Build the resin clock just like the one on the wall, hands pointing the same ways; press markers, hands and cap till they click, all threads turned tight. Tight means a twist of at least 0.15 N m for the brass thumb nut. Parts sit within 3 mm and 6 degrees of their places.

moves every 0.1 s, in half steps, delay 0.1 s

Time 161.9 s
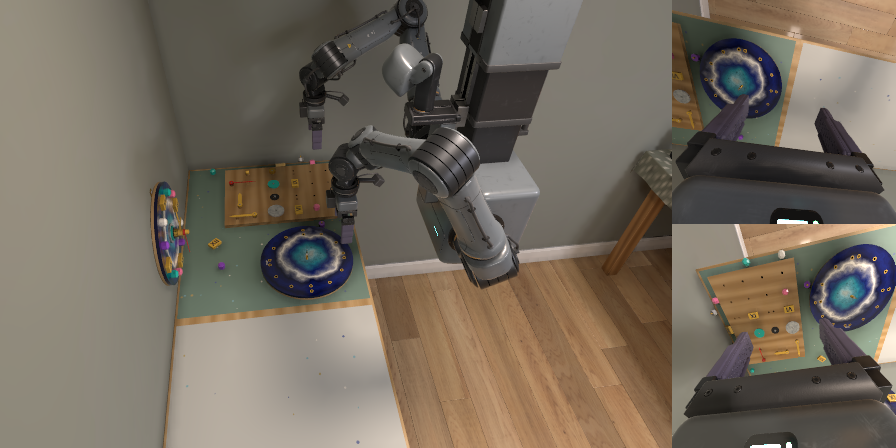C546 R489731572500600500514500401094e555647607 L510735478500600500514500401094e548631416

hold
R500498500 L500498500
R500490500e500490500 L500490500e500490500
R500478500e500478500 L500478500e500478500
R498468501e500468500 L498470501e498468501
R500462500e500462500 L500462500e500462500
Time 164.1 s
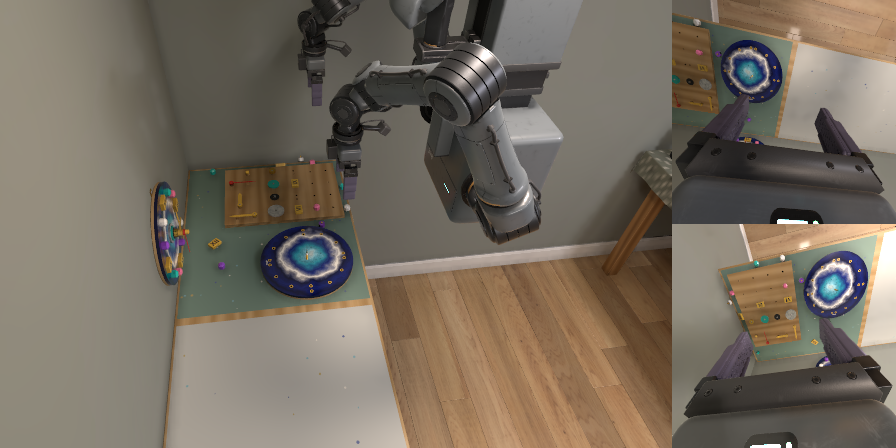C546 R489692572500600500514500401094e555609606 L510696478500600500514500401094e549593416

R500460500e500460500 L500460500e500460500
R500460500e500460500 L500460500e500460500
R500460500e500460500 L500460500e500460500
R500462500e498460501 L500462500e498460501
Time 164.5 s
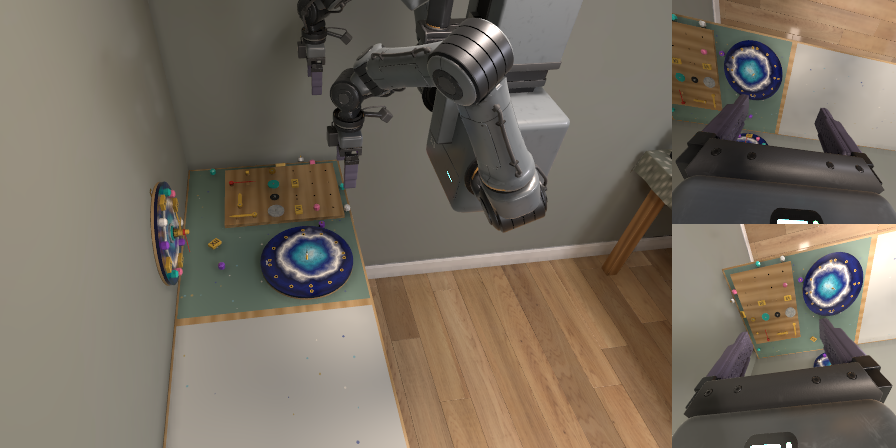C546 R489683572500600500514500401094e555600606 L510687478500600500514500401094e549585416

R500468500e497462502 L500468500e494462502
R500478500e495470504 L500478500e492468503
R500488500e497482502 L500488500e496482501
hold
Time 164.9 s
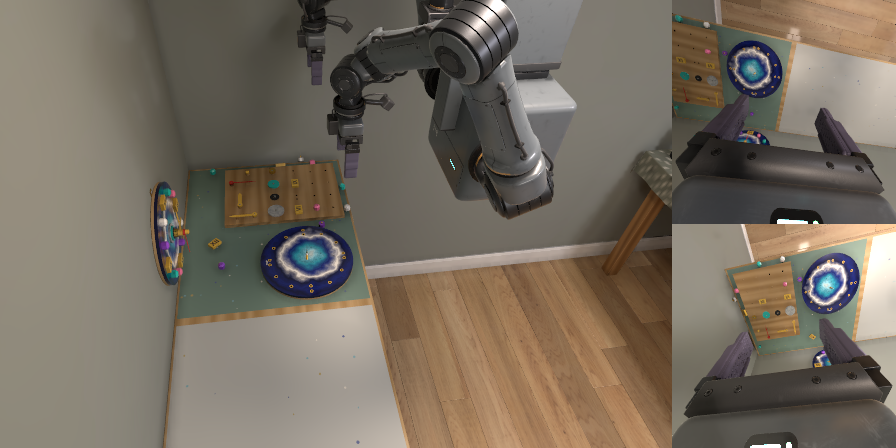C546 R489676572500600500514500401094e555592607 L510680478500600500514500401094e548576416

hold
hold
hold
L500502503
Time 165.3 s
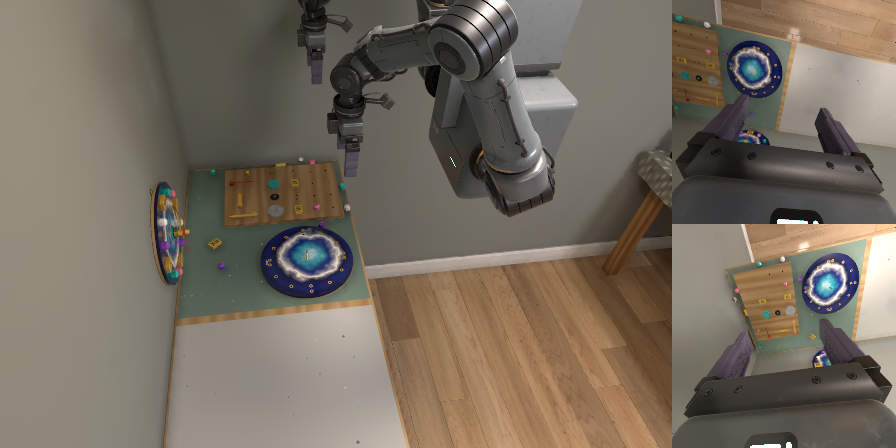C546 R489676572500600500514500401094e555592607 L510680478500600500514500401094e548576416

L498506507503500500500
L497510512505502504500
L498512514507502502500
L497516520508502504500
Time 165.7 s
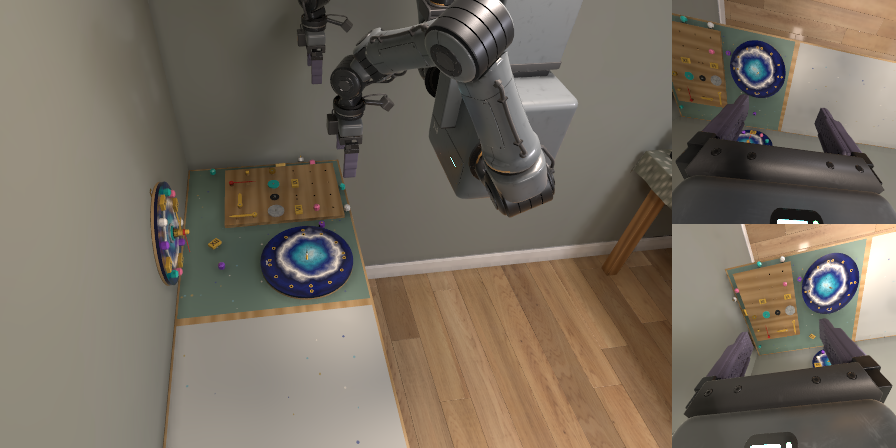C546 R489676572500600500514500401094e555592607 L509682479499600502513503401094e546576416

L495520524511502504500
L496522528512502503500e474518492
L497524532514502505500e470522490
L499526536516502505500e468522491
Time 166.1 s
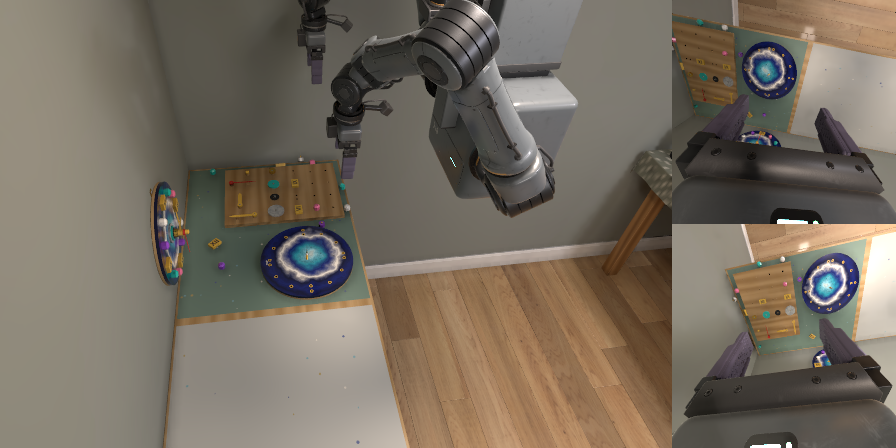C546 R489676572500600500514500401094e555592607 L508686485496599511512511401094e542579415

L500526540519502506500e467524492
L501526544520502507500e464528492
L503526550522500506500e464534492
L505524554526498505500e463536490
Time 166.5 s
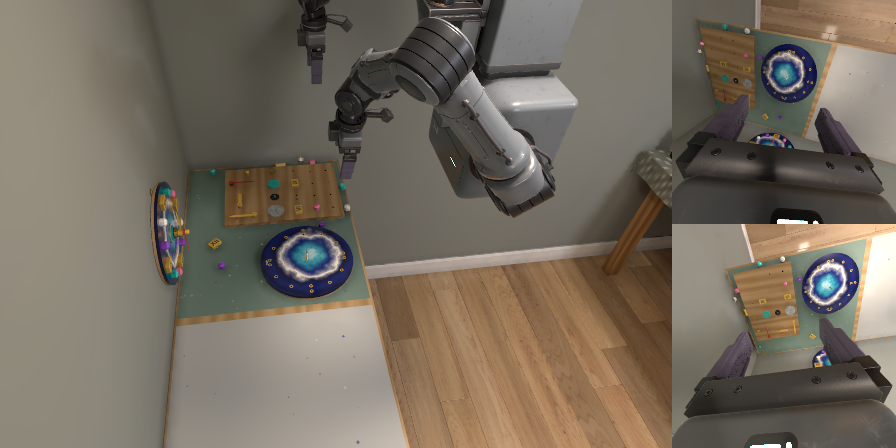C546 R489676572500600500514500401094e555592607 L509692494492596525510526404094e535585414

L508520557529496506500e460540490
L508516561531494504500e458544491
L510512563532494503500e458550491
L514506565537492502500e459554488
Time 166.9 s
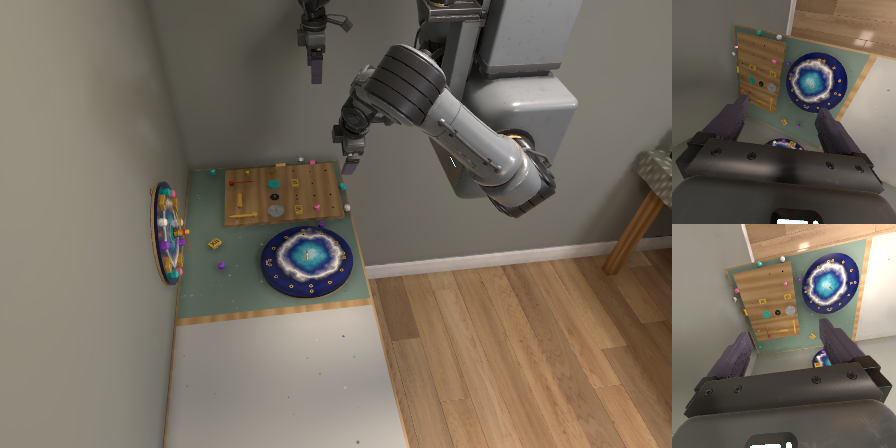C546 R489676572500600500514500401094e555592607 L510696507487588545512546412094e526594412

L514500562538486501500e459558488
L514492562540484500500e460562490
L513484558542482499500e463566490
L510478553543478498500e464572489
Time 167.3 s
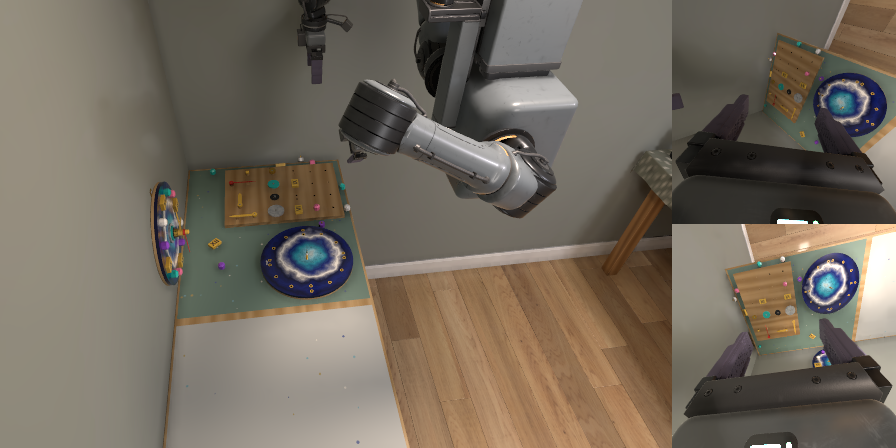C546 R489676572500600500514500401094e555592607 L513696521481572567520570431094e517606410

L508472547544474495500e467576492
L503466538542470493500e468580491
L499462526543466490500e473586490
L494460515546462488500e477590492
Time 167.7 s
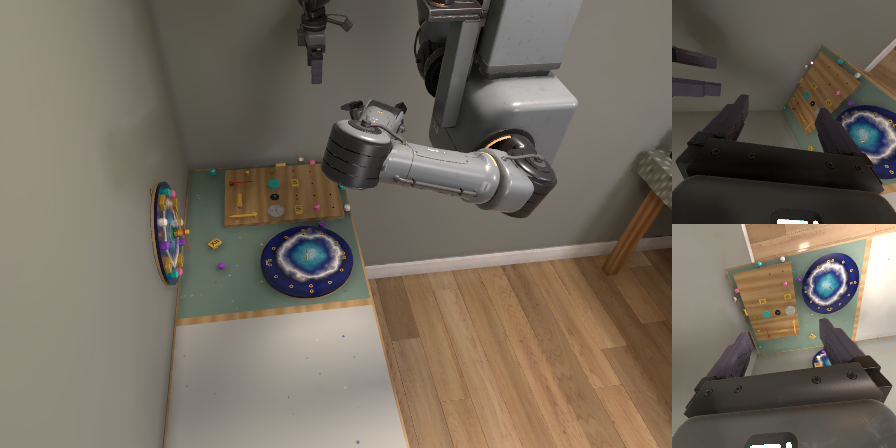C546 R489676572500600500514500401094e555592607 L514689531468549581535586462094e510622408

L492458506547458482500e482592493
L490454500548458474500e485602494
L493452500549462466500e492608496
L494444505554466455500e500606503
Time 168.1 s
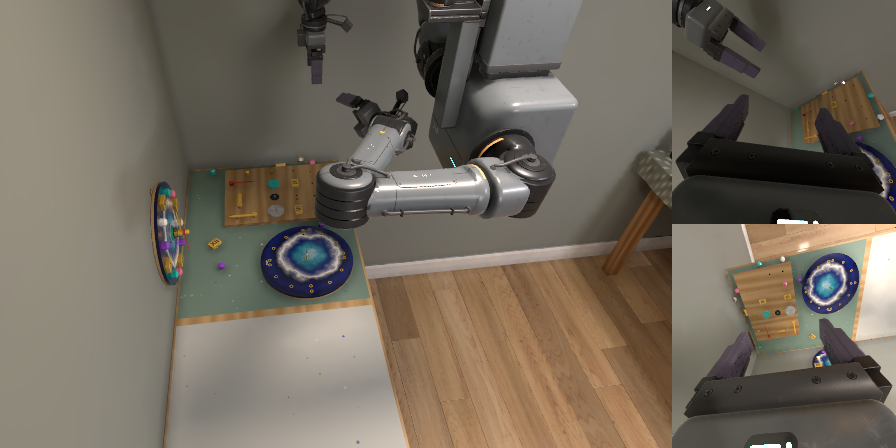C546 R489676572500600500514500401094e555592607 L513680532449527582554584507094e505643407

L493438508558472447500e506602505
L488434504561478442500e513600500
L476436495563478440500e518598501
L464440485564476439500e527596502
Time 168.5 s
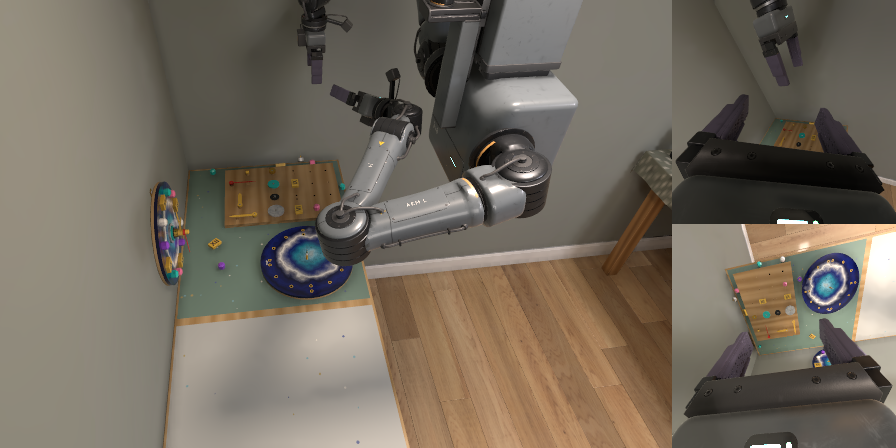C546 R489676572500600500514500401094e555592607 L510667532440515579576542550094e507666407

L455448474564474439500e532592503
L446458461562472439500e536590505
L437470450562472439500e542584503
L430484440563470440500e550580500
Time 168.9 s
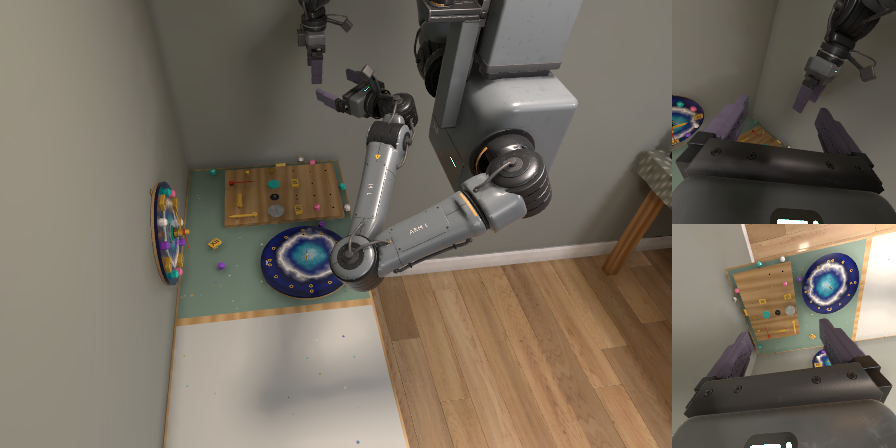C546 R489676572500600500514500401094e555592607 L500657525430509571568477570094e515689408

L426502428562466439500e556576501
L427518420560464440500e560570500
L428532411558462441500e564566499
L433548405557460442500e567562500
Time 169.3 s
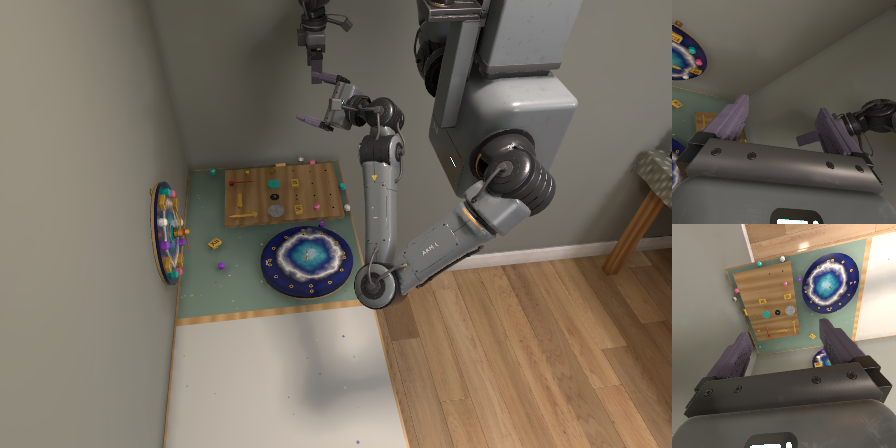C546 R489676572500600500514500401094e555592607 L484659509419515557526423558094e528708410

L438562401555458446500e570554497
L447576397553456448500e573550498
L458588394550454447500e578544497
L470596390547454450500e580538497
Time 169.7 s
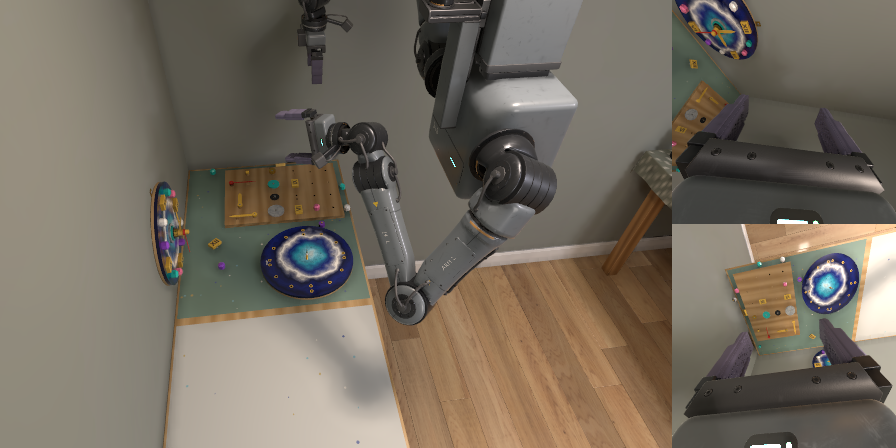C546 R489676572500600500514500401094e555592607 L471674487413531539475405520094e546723412

R500500500 L484608392544452452500e585534496
L495614391542450453500e582528493
L507614390539450456500e582522493
L523616398536450458500e583518497
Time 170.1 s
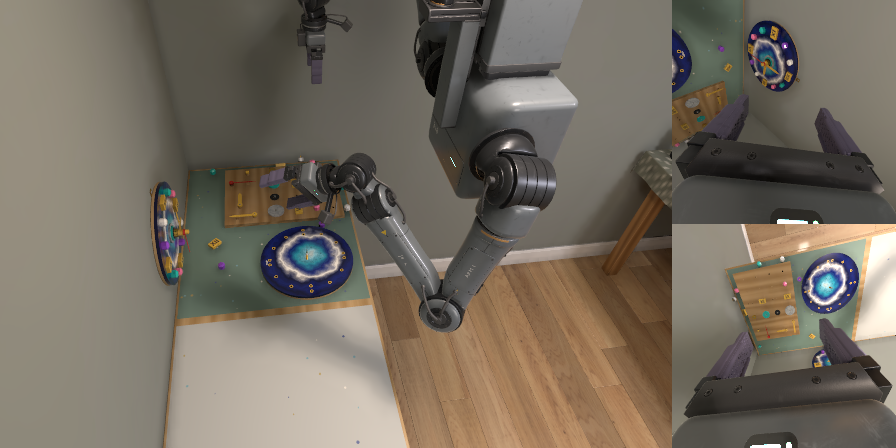C546 R489676572500600500514500401094e555592607 L468698463417552522444421475094e565731413

L534616399533448460500e581512494
L545612401530448463500e581508494
L556610405525448464500e580502497
L564604409522450466500e578498497
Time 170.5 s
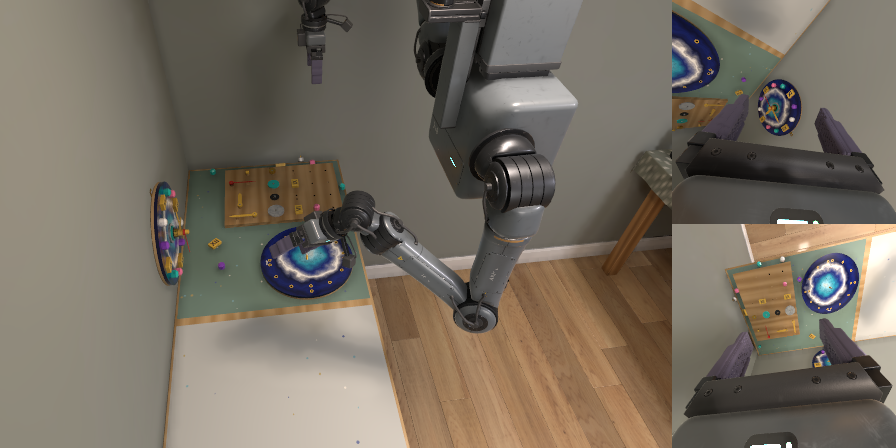C546 R489676572500600500514500401094e555592607 L477724441430571507442450436094e585735414

L571598414519452468500e575494496
L577590420517452470500
L581582424514454472500
L584574429511456474500e565486496
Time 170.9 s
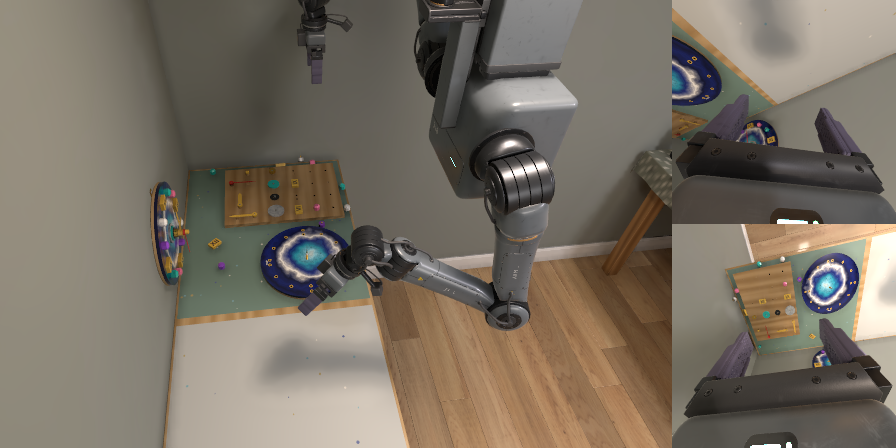C546 R489676572500600500514500401094e555592607 L493744422449586496461473412094e602733416

L585566433506458475500e560484497
L583556440506462478500e555482496
L581550444504464479500e550480497
L580544450503466480500e548482497
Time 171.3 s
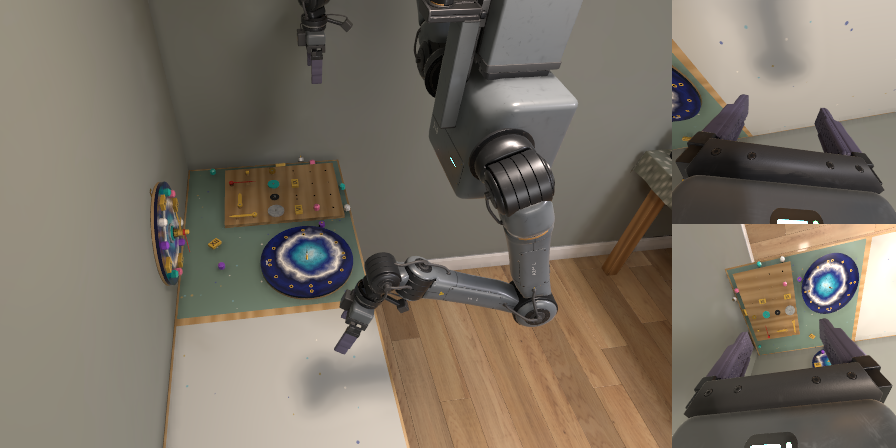C546 R489676572500600500514500401094e555592607 L512758408467594489486483402094e616730416

L574536455502470483500
L569530458501474484500
L564526465499476486500
L556520468499478488500
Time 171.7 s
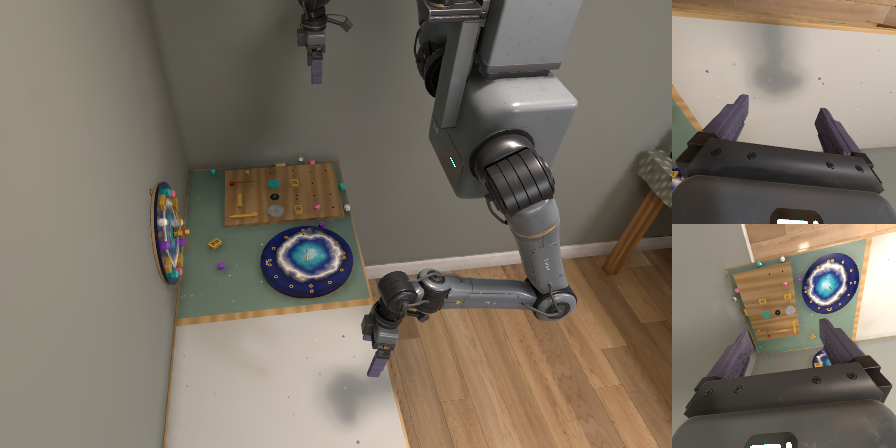C546 R489676572500600500514500401094e555592607 L528766399482597484506485401094e625726417

L548516474498482491500e526484498
L540512480498484491500e522486499
L532510483498488494500e516490498
L525506486499492496500
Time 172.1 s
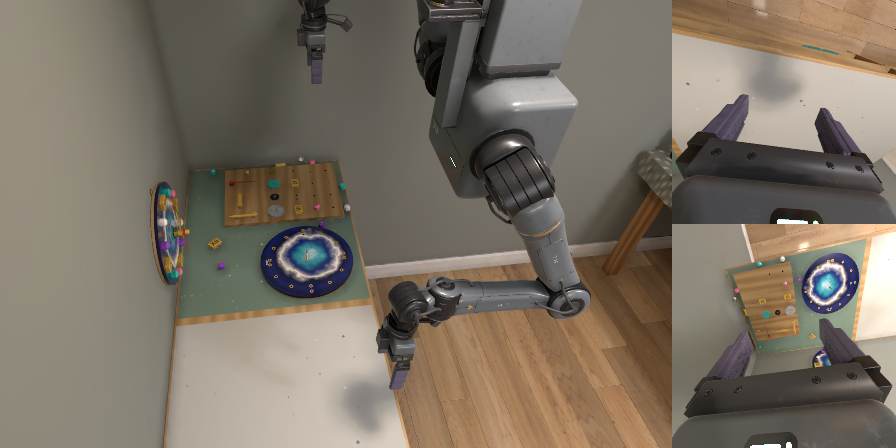C546 R489676572500600500514500401094e555592607 L538769393491598481518483403094e631723417

L518504491499494496500
hold
L502500499
hold
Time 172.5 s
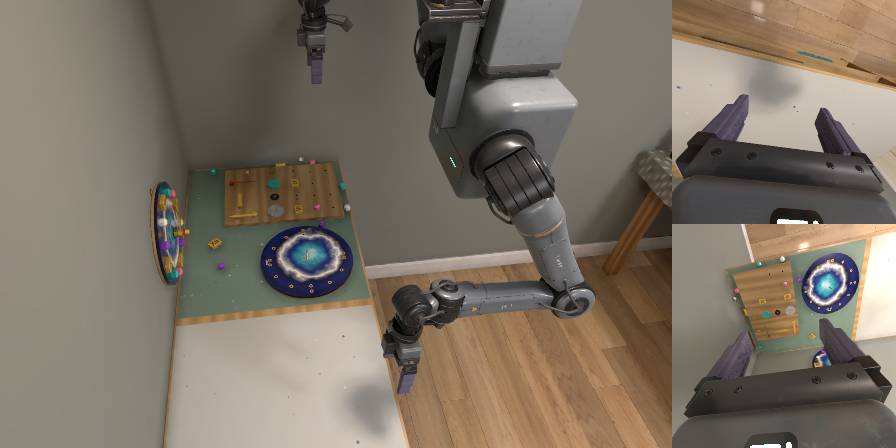C546 R489676572500600500514500401094e555592607 L541770392494598481522482404094e633722416

hold
R506524505500502500460
R512554513500504500460
R521584522500506497460
R525604526500506497500
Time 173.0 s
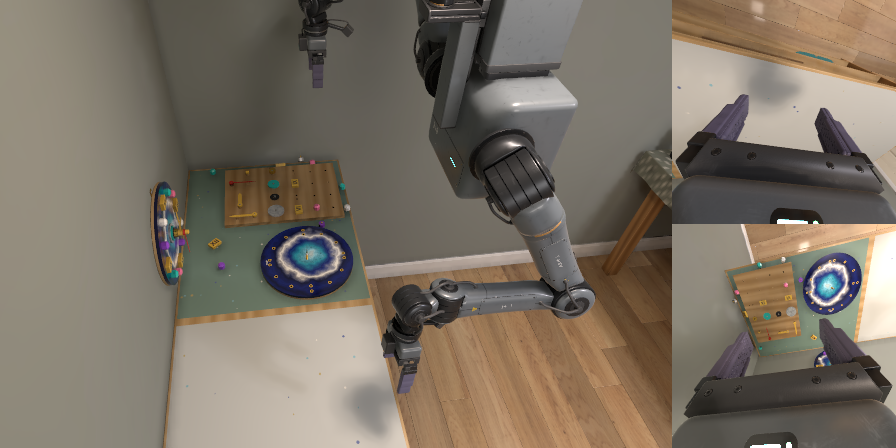C546 R490681573500600500513500401094e554595609 L541770392494598481521482404094e633722416

R526616528499506498460
R527616530499508498470
R527614530500508497500
R526614528500508497500e484556525
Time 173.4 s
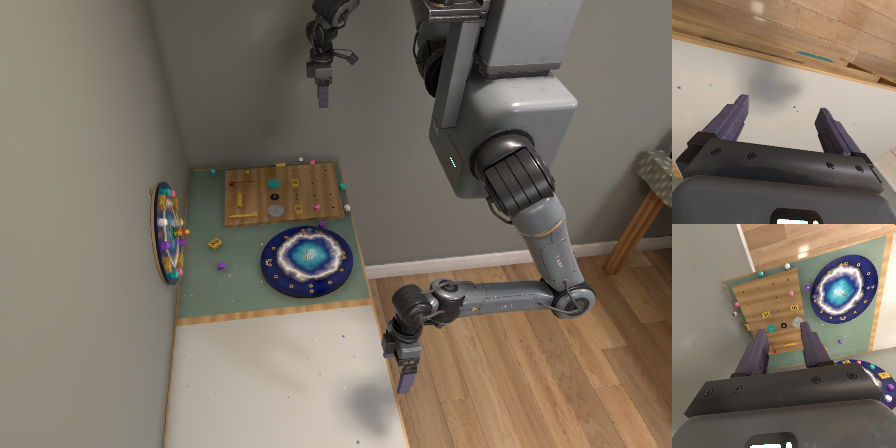C546 R496706579502600499507499400038e551608618 L541770392494598481521482404094e633722416

R527616530502508499500e484556522
R527616530502508499500e485562524
R526614528500508497500e487570522
R526614528500506497500e490576520
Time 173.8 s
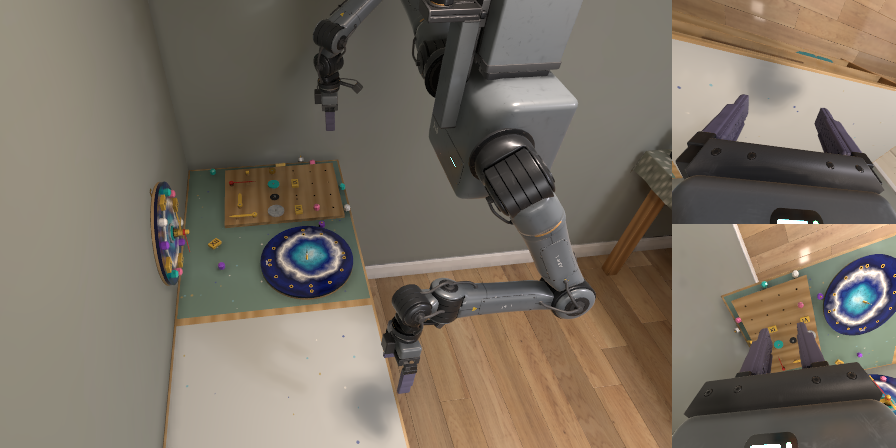C546 R502731586504600500501499400037e548621624 L541770392494598481521482404094e633721416

R526614528500506500500
R526614528500508500500
R524616529500508497500
R523616528500508497500
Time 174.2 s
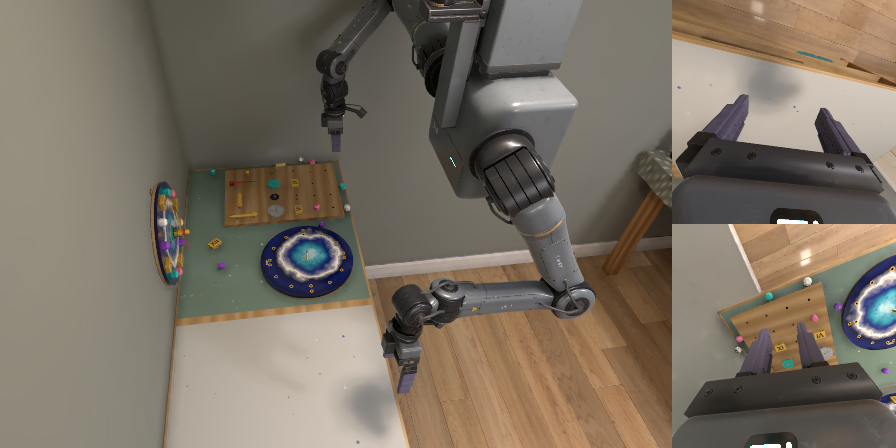C546 R508757592506600499496499400037e548640628 L541770392494598481521482404094e633722416

R525614526502508499500
R525614526502506499500
R521610522502506499500
R516598518
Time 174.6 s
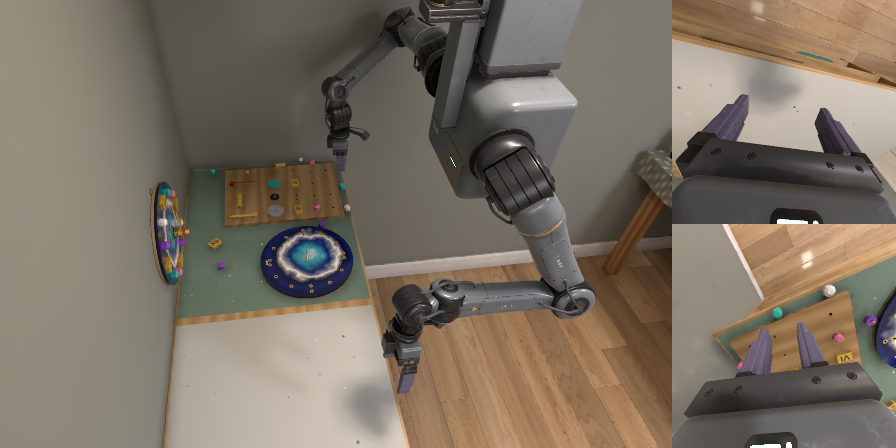C546 R513783598508600499490500400037e558669629 L541770392494598481521482404094e633722416

R510570510500502500500
R505542504
R498518501
hold
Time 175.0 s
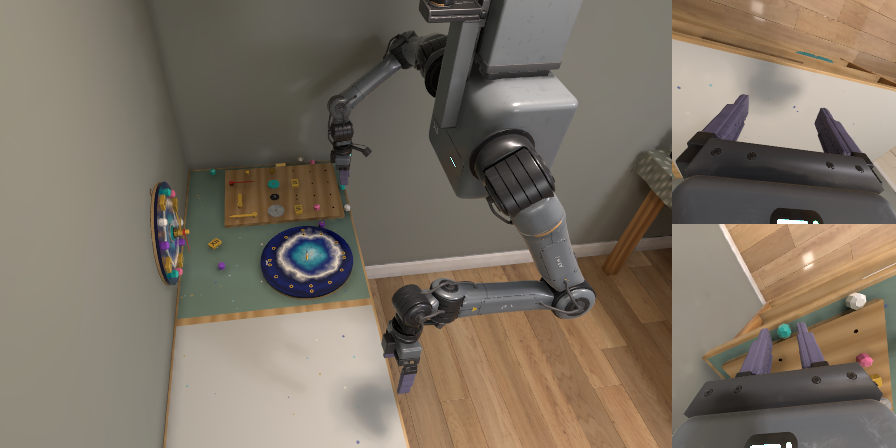C546 R516799600509600499488500401037e562683625 L541770392494598481521482404094e633722416

hold
hold
R500500500
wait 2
R496506501501488504500
R492512503500474510500
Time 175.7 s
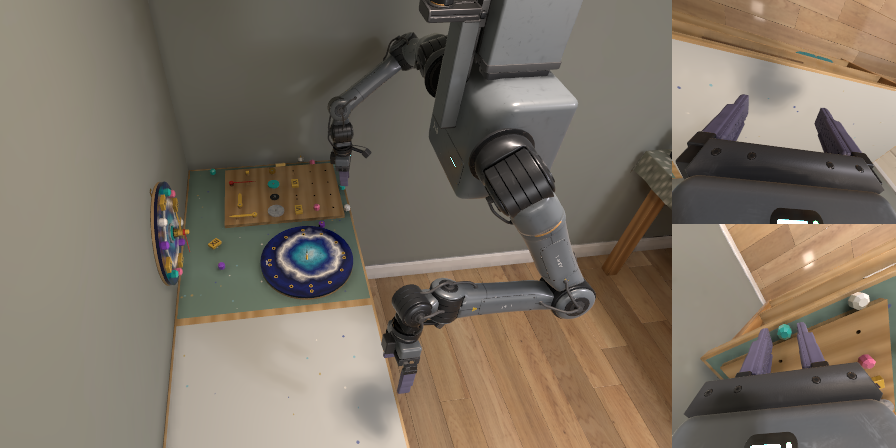C546 R516800601509600499488500401037e562683625 L541770392494598481521482404094e633722416

R492522503501466512500
R491532502501466512500
R492532499499478508500
R497524500500494503463
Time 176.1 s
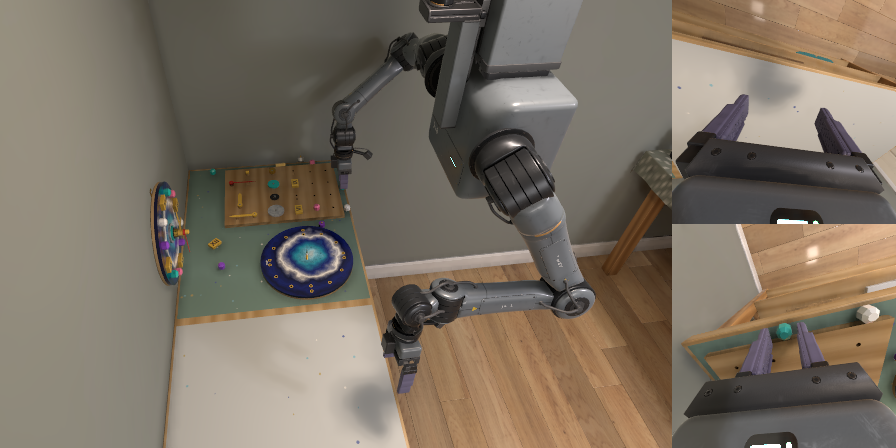C546 R514804601501600500511500401037e563684625 L541770392494598481521482404094e633722416

R500512500
R503504500500500500500
R501500502
hold
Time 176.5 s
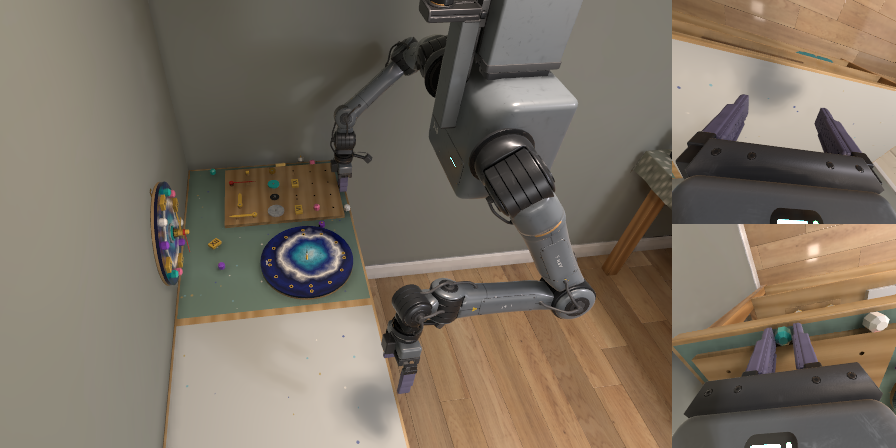C546 R514808601500600500514500401022e564686623 L541770392494598481521482404094e633722416

hold
hold
hold
R500484500
R496468495500496500500
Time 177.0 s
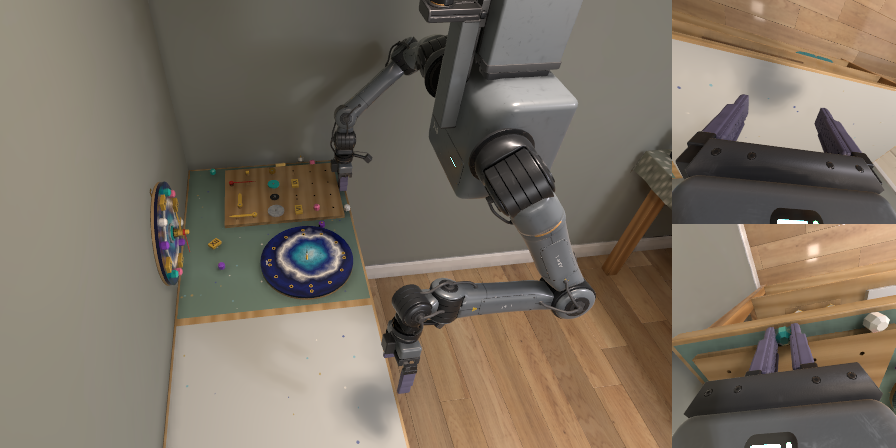C546 R514807601500600500514500401021e564686623 L541770392494598481521482404094e633722416

R478452474500480500500
R458446444500462500500
R441456419500448500500
R433474405500438500500
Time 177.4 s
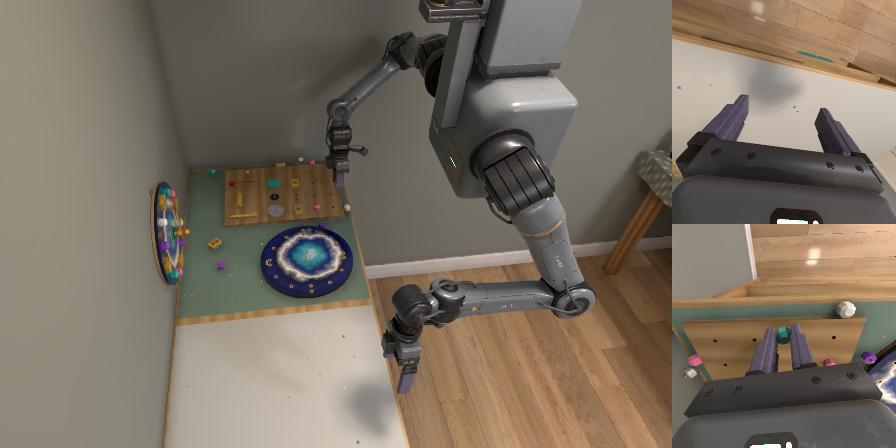C546 R508797593499600500534500406021e561683625 L541770392494598481521482404094e633722416

R429484398500434500500
R427488400502432499500
R428490401502432499500
R429490398500432500500e418540434
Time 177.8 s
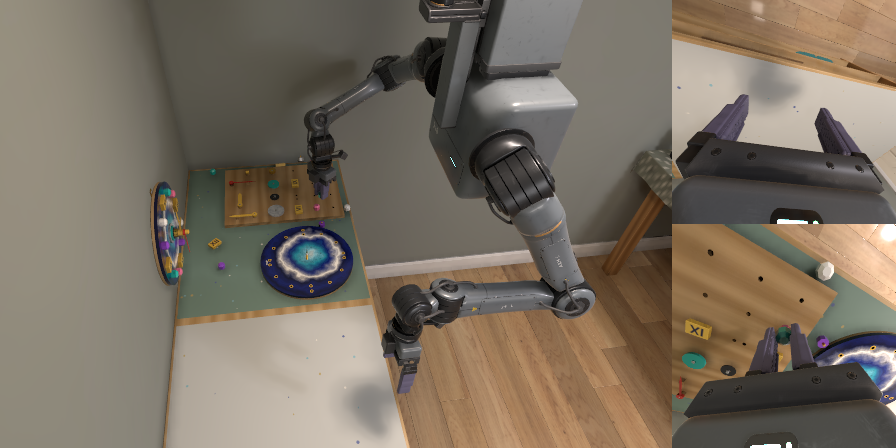C546 R492793571500600500575500434021e550697615 L541770392494598481521482404094e633722416

R429490398500432500500e403514438
R427492400500434500500e396498435
R428494401500434500500e403496428
R428494401500432500500
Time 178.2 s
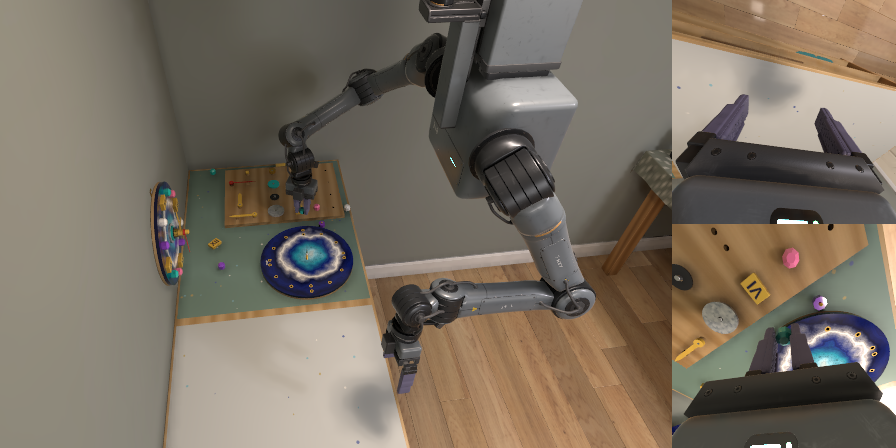C546 R477792549500600500598500480021e529702600 L541770392494598480521482404094e633722416

R427496400500432500500
R428500401500434500500
R439510416498444501500
R454520435498456501500
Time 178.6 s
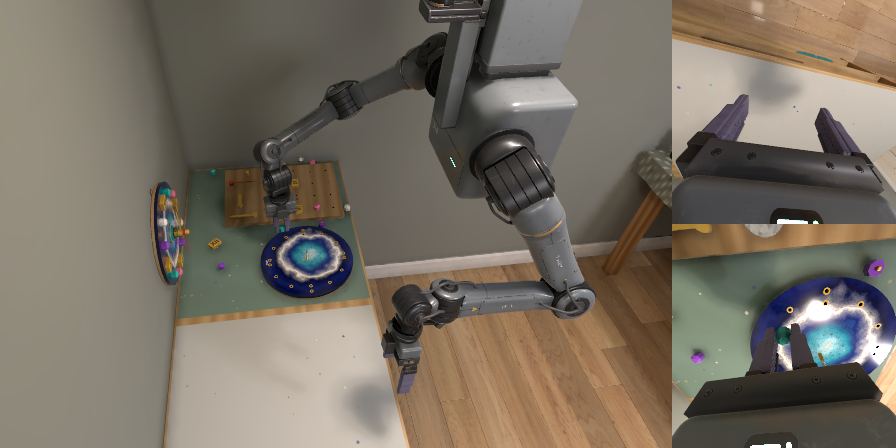C546 R461792527500600500595500530021e512702580 L541770392494598480521482404094e633722416

R475526464500474500500
R490524487501490502500
R500516500
R501506502
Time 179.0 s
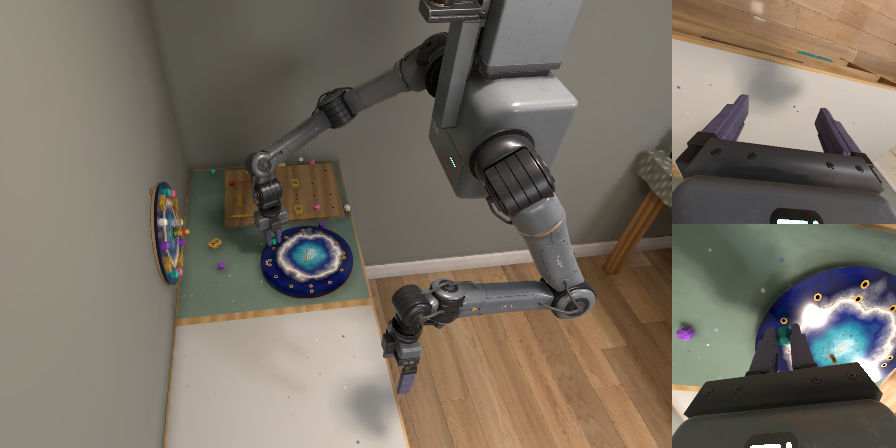C546 R456797521500600500589500546021e506702568 L541770392494598481521482404094e633722416

hold
hold
hold
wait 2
R498514501
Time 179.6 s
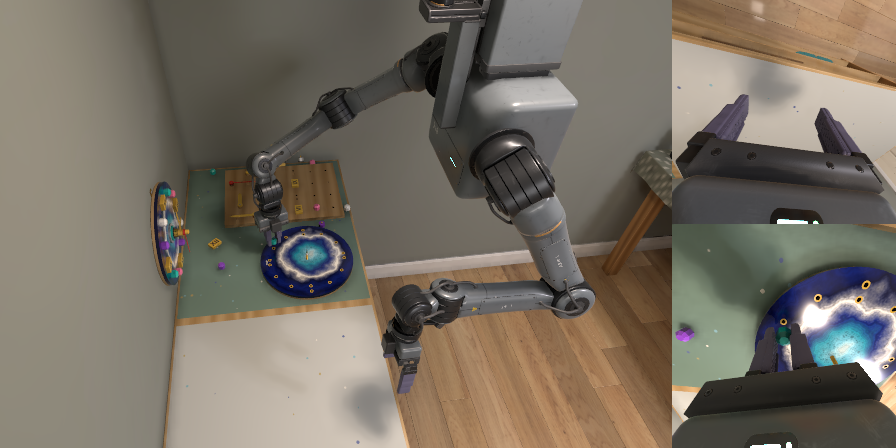C546 R456797521500600500589500545021e506702568 L541770392494598481521482404094e633722416

R498526504497500500500
R500528503
R500522503500498500500
R498514501
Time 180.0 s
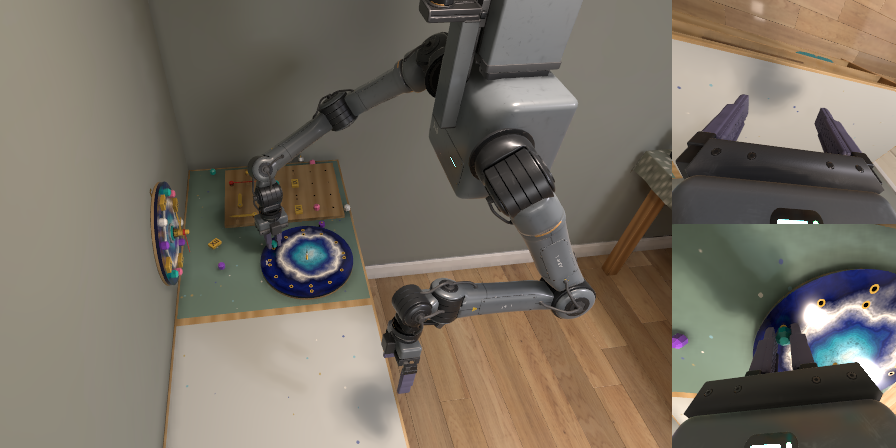C546 R456802521500600499589500545021e507703567 L541770392494598481521482404094e633722416

R498510501
R501510502
R503510500
R502506499
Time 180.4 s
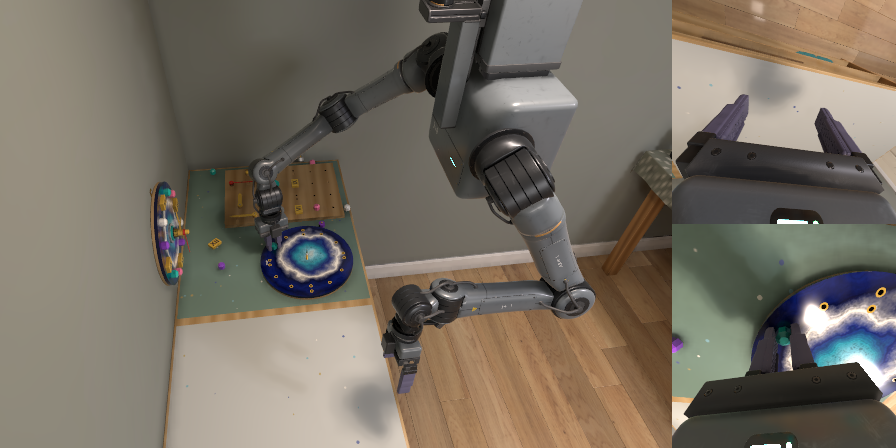C546 R456804521500600500589500546021e507704565 L541770392494598481521482404094e633722416

hold
hold
R503510500
R503516500
R506522501
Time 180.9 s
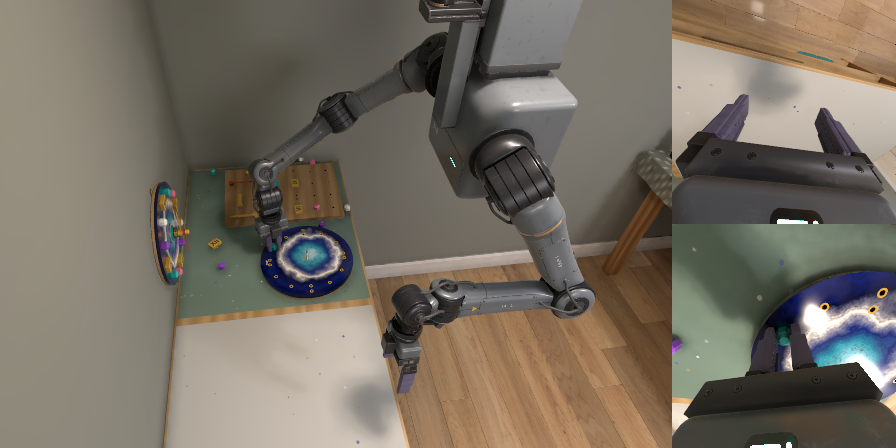C546 R456805521500600500589500546021e507704565 L541770392494598481521482404094e633722416

R506526501
hold
hold
R506514501
R503502500
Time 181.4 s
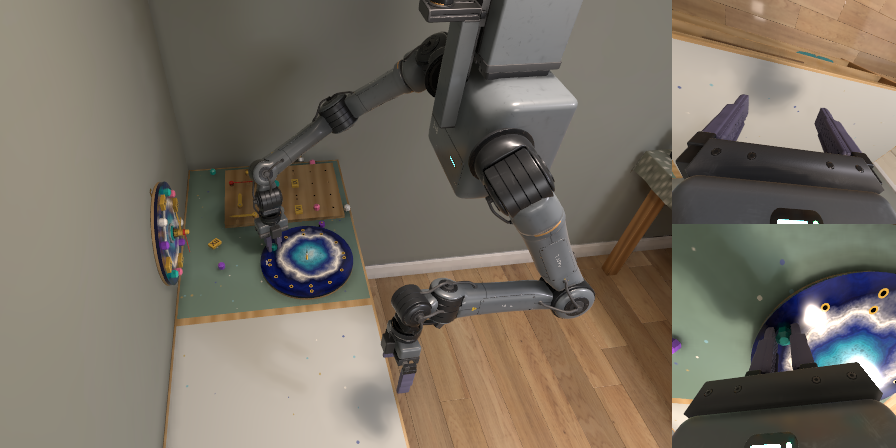C546 R456805521500600500589500546021e507704564 L540770392494598481521482404094e633722416

R503500500
hold
hold
hold
R503500500500500500516
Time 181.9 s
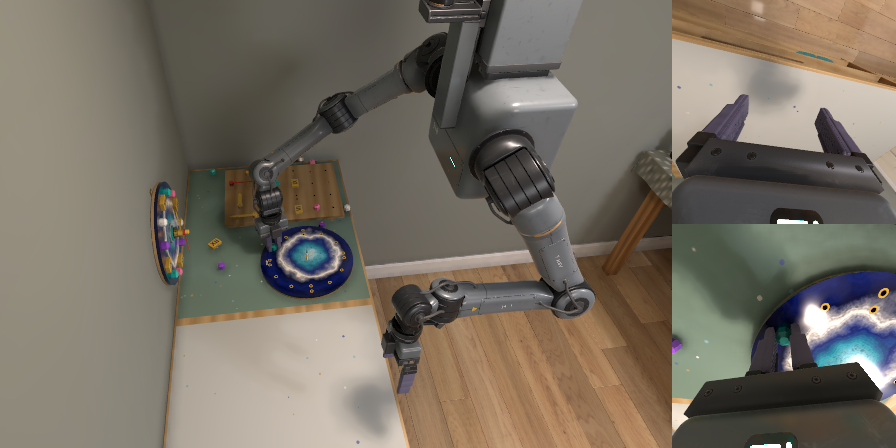C546 R456805521500600500589500546021e507704565 L541770392494598481521482404094e633722416

hold
hold
hold
hold
hold
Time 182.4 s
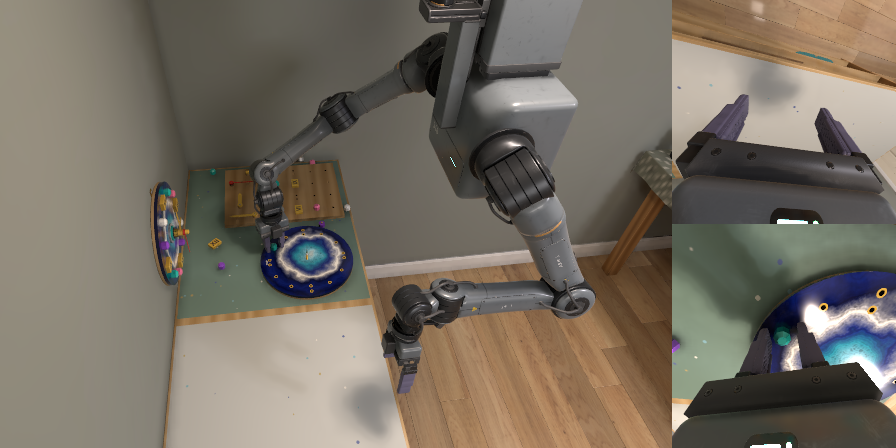C546 R456805522500600500589500546037e507704565 L541770392494598481521482404094e633722416

hold
hold
R499486498
R500468503
R499450528500498500500
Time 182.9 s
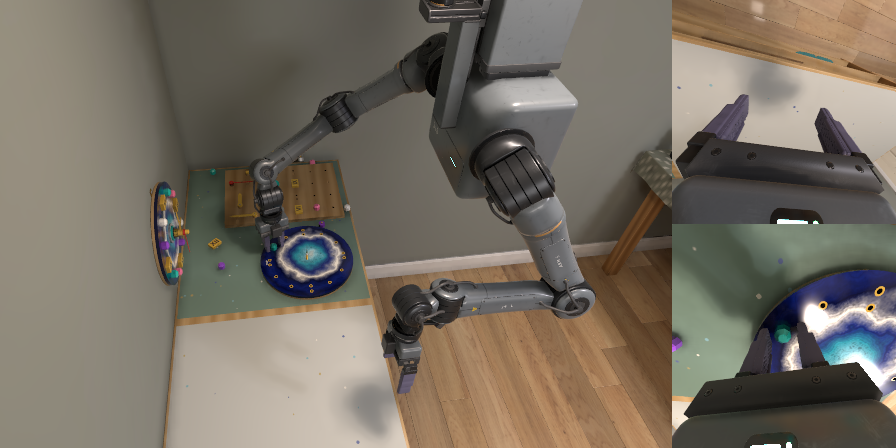C546 R456803521500600499589500546037e507704566 L541770392494598481521482404094e633722416

R497444560500494500536
R496454588499490498500
R497474605499486498500
R497488615502484499500
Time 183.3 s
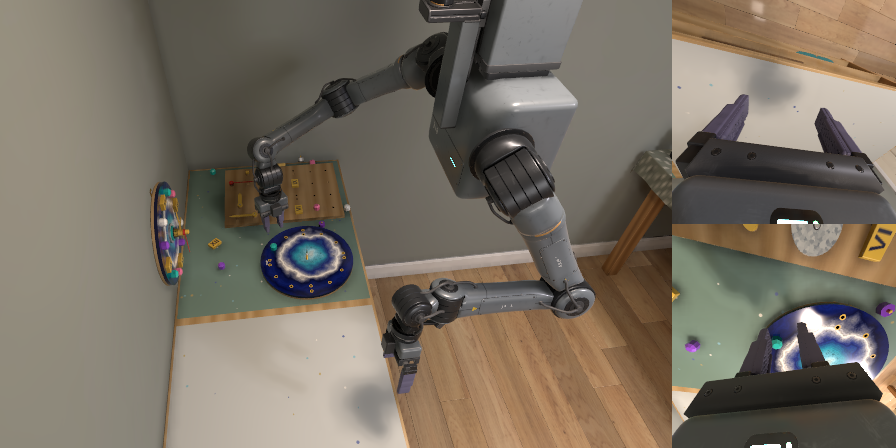C546 R455792536500600499586500551044e508699578 L541770392494598481521482404094e633722416

R495496614502486499500
R495510604500488500500
R498524587500490500500
R498530551500492500500
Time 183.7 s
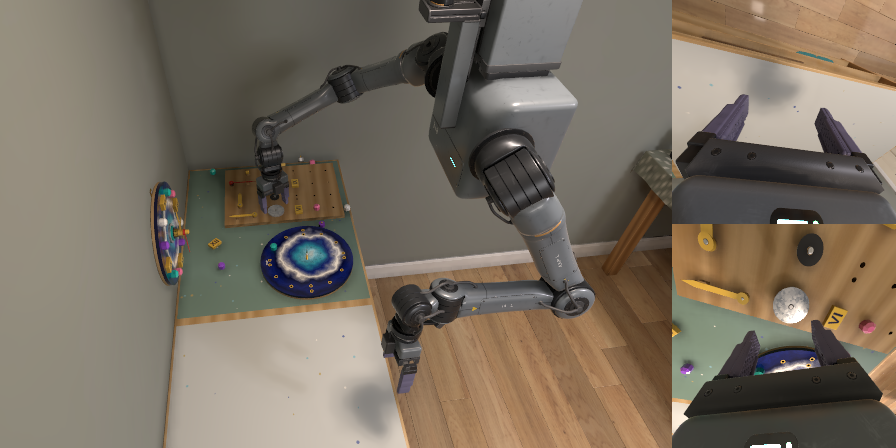C546 R455793560501600500580500560073e513694591 L541770392494598481521482404094e633722416

R499528518
R500518503
hold
hold
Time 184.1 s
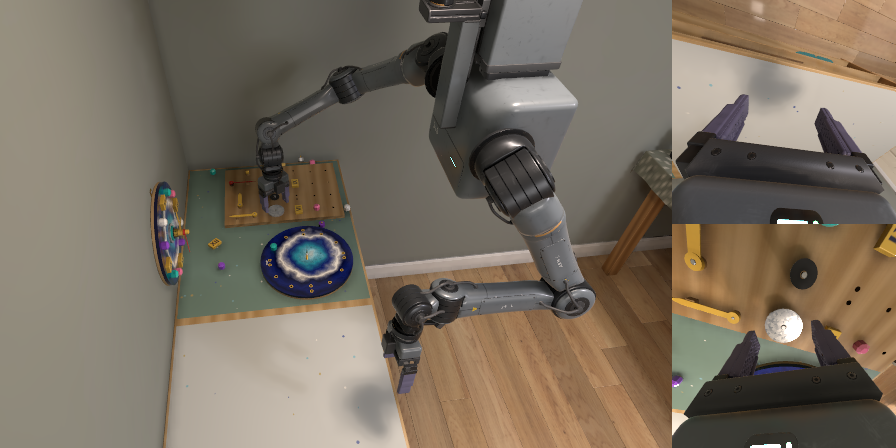C546 R454798564501600500579500562073e514695592 L541770392494598481521482404094e633722416

hold
hold
R500516500
R500532500
R502534499
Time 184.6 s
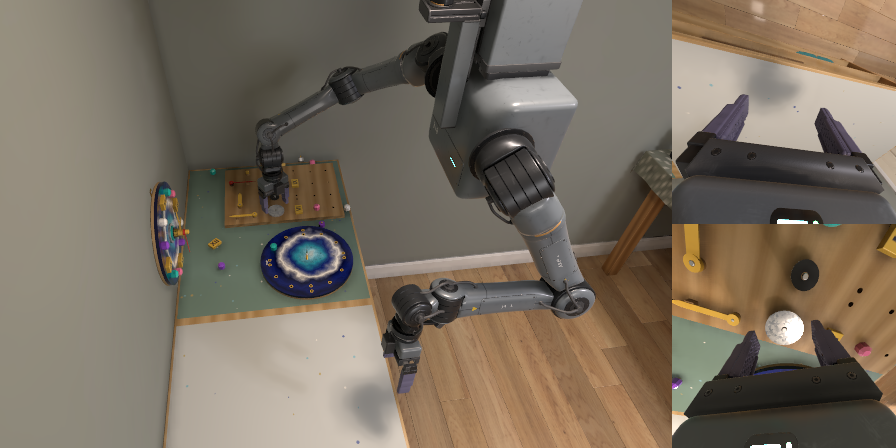C546 R454800564501600500579500562073e514695591 L541770392494598481521482404094e633722416

R500522500501500502500
R500510500
hold
hold
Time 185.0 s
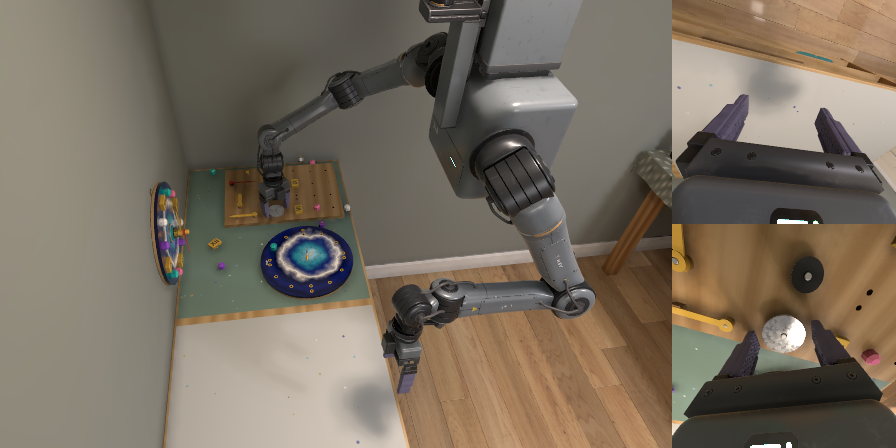C546 R454804564500600500579500562073e513698588 L541770392494598481521482404094e633722416

R500500500500500500460
R500500500500500500460
R500500500500500500460
hold
R500500500500500500460
R500500500500500500490
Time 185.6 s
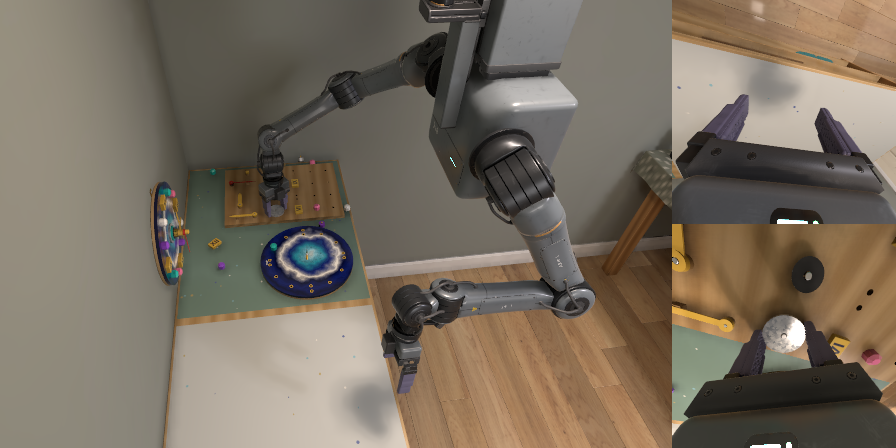C546 R454804564500600500579500562055e513698588 L541770392494598481521482404094e633722416

R500500500500500500490
R500500500500500500490
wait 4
R500486500
R502470496500498500500
R510452480500488500500
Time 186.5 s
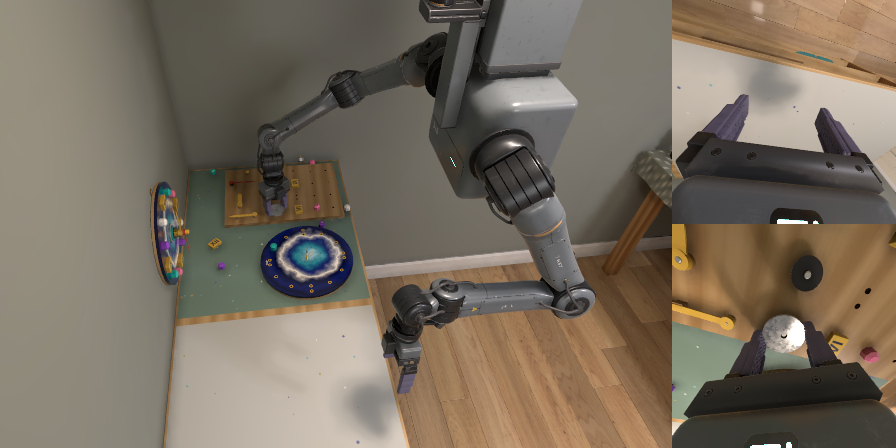C546 R455802564500600500579500562054e514697589 L541770392494598481521482404094e633722416

R523442458500474500500
R537450432500458500500
R548464414499446498500
R554474402499440498500
